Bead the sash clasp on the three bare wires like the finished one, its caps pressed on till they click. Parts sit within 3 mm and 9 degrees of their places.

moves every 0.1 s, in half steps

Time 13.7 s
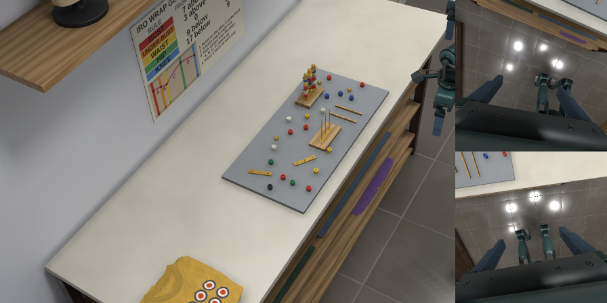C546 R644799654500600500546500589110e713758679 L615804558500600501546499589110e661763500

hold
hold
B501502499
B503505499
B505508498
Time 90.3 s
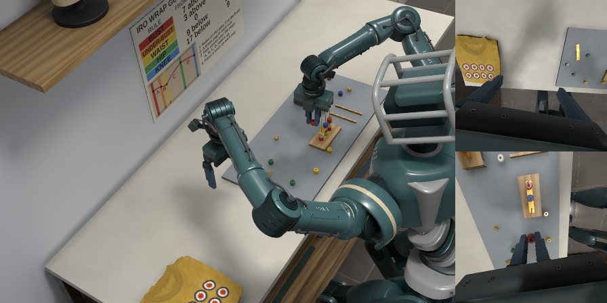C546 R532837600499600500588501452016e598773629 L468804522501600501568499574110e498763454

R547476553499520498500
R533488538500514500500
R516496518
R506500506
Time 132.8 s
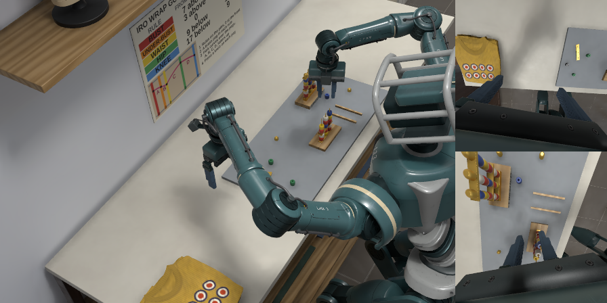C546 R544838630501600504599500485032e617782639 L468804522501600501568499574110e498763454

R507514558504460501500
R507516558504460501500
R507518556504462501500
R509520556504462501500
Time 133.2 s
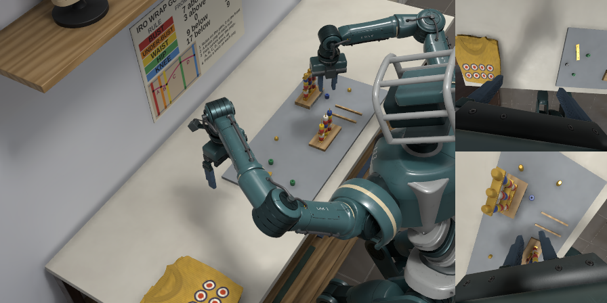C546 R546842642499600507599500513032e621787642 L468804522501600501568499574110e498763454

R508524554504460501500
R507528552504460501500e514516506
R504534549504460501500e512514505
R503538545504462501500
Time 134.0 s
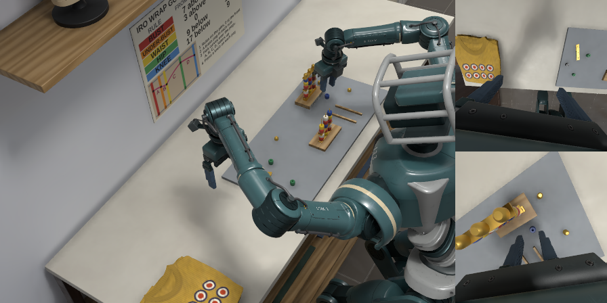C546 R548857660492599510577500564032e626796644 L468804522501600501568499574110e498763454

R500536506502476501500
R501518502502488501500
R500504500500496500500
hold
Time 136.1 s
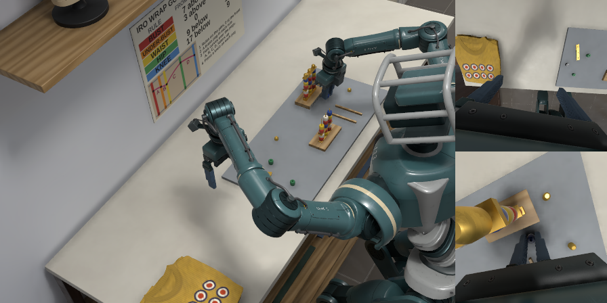C546 R548865660490599510571500570016e627800645 L468804522501600501568499574110e498763454

R498436486500524500500
R496446474500532500500e494468494
R493454462500538500500e491466492
R492458459500538500500
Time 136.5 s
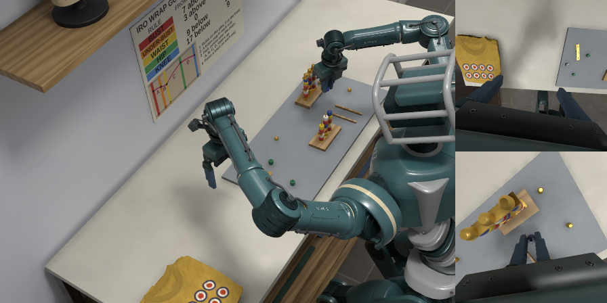C546 R547854654493599512585500552016e626794644 L468804522501600501568499574110e498763454

R490462453500538500500
R491466450500538500500
R490470447498538501500
R490472447498538501500
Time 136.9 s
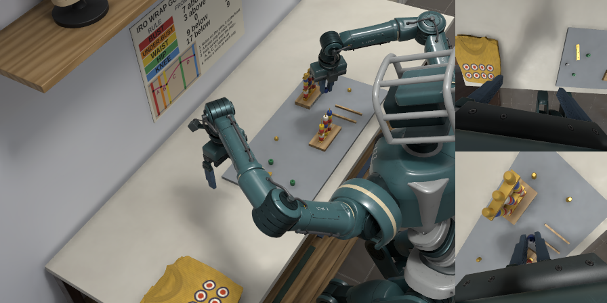C546 R545847644496599513596500527016e622789642 L468804522501600501568499574110e498763454

R490474447500538500500
R489474445500538500500
R491476442500538500500
R491478442498538501500e472470483
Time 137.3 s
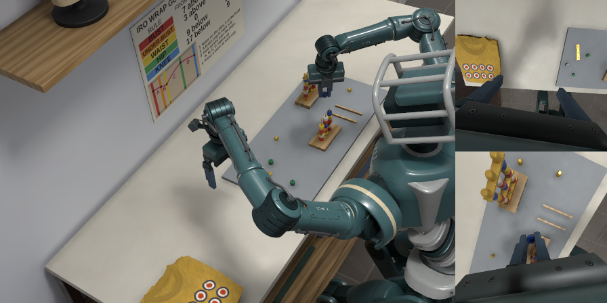C546 R543841633500599514600500500016e617784640 L468804522501600501568499574110e498763454

R491480442498538501500
R489480443500540500500
R488480441500540500500
R488482441500538500500
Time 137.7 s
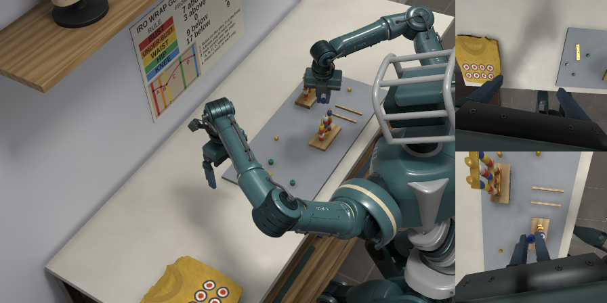C546 R541838622503599514597500476016e610779636 L468804522501600501568499574110e498763454

R490484440498538501500
R491488442498538501500
R490492447500534500500
R490494453500530500500
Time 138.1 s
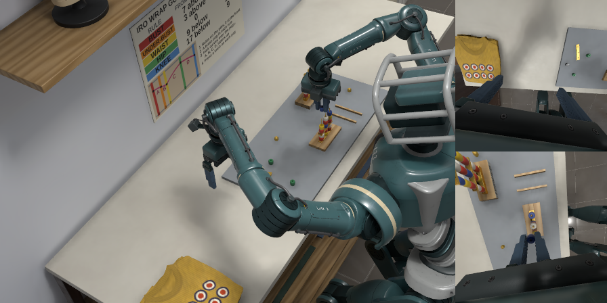C546 R538835609507599512586500449016e603775632 L468804522501600501568499574110e498763454

R494498473500518500500
hold
hold
hold
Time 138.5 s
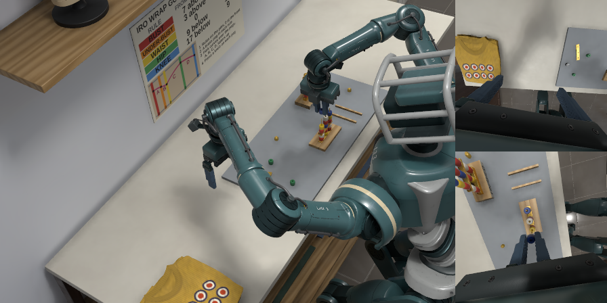C546 R538835607508599512583500444016e601774631 L468804522501600501568499574110e498763454

R500500500
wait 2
R500518500
R500534500e497506503
R500536500
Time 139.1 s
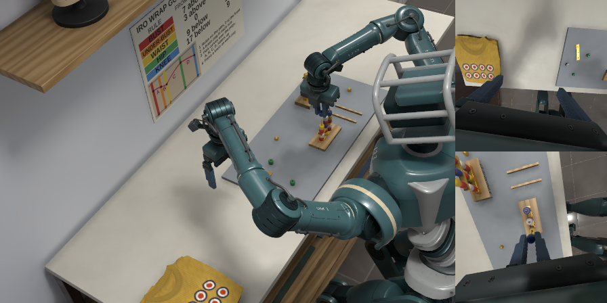C546 R538838607508599512583500444016e601774631 L468804522501600501568499574110e498763454

R500528500
R500532500
R500536500
R500530500
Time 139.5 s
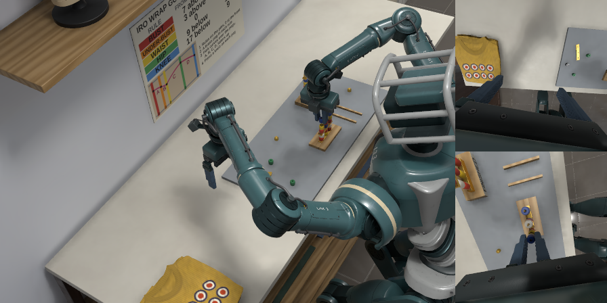C546 R538845607508599512583500444016e600777632 L468804522501600501568499574110e498763454

R500520500
hold
hold
hold
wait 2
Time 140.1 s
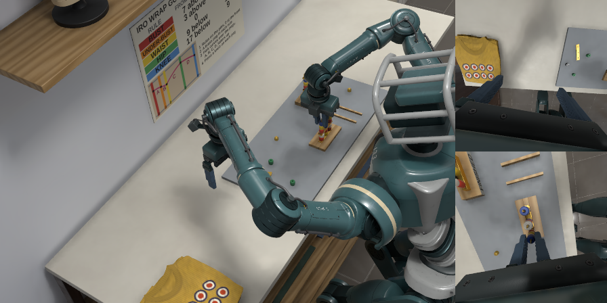C546 R538848607508599512583500444016e599778632 L468804522501600501568499574110e498763454

R500500500500500500512
hold
hold
hold
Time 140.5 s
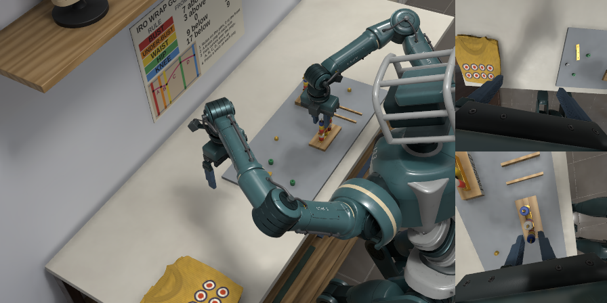C546 R538848607508599512583500444028e599778632 L468804522501600501568499574110e498763454

R500484500
R498456499500502500500
R482452489499512502500
R461478476497526503500
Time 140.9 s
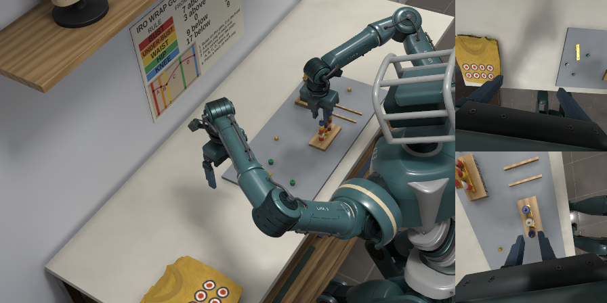C546 R536841606508599511581500442028e599776631 L468804522501600501568499574110e498763454

R446504466496534501500
R441516464497538503500e441500466
R441518464497540503500
R441518466497540505500
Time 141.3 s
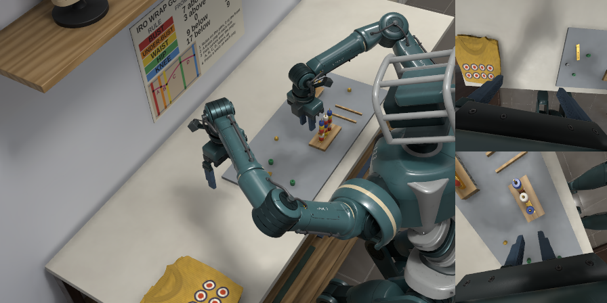C546 R525843599509599507563500422028e588776625 L468804522501600501568499574110e498763454

R441520466497538505500
R441520466497538505500
R441520466497538505500
R441522466497538505500
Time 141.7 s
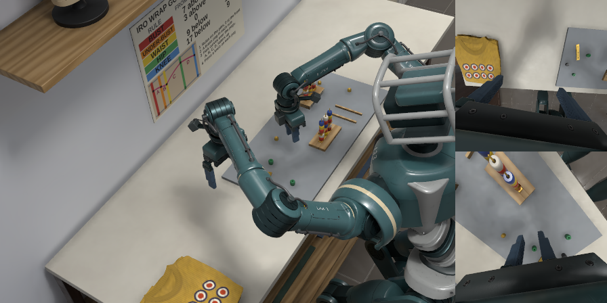C546 R512847592507600503539500408028e577779618 L468804522500600501568499574110e498763454

R444522467499538504500
R441524466499540504500
R441524466500538506500
R442526467500538506500
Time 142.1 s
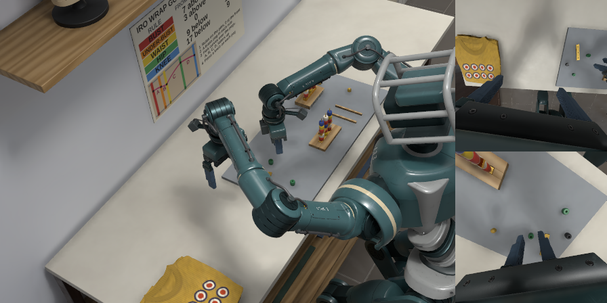C546 R500852585505600501512500401028e567784609 L468804522501600501568499574110e498763454

R443528469499538504500
R445532469499538504500
R451534471500536506500
R462534478502532506500
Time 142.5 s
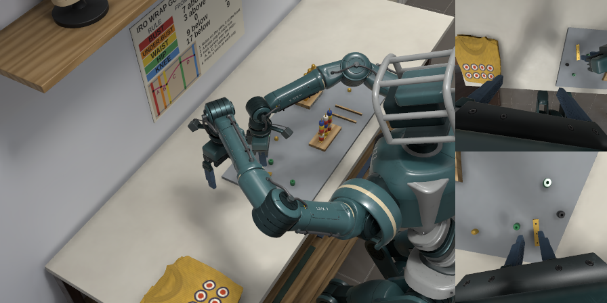C546 R489858578501600500485500401028e559790600 L468804522501600501568499574110e498763454

R475528487501522504500
R488514493501512502500
hold
hold
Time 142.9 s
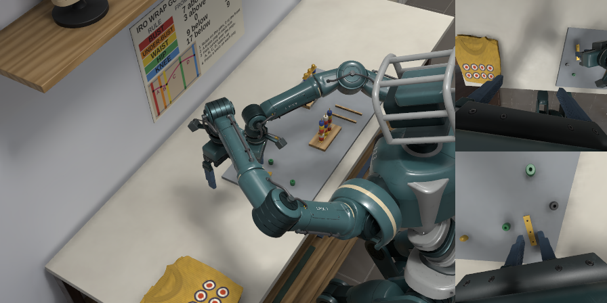C546 R486862577500600500474500403028e557793596 L468804522501600501568499574110e498763454

hold
hold
R500522500
R500540500
R502538499
